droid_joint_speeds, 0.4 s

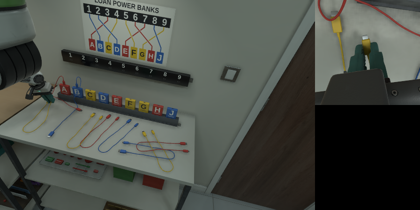R joints -88 78 121 100 113 44 139, 748 336 912, 31 -7 -95, 30 -94 17, 12. Torso joints 581. Base. Camera 52 -379 1549, 81 10 -58, 21 -97 13

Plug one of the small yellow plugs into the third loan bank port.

[-0.39, -0.17, -0.48, -0.01, -1.24, 0.00, 0.30, 1.00, 0.001, 0.000, 0.000, 0.000]
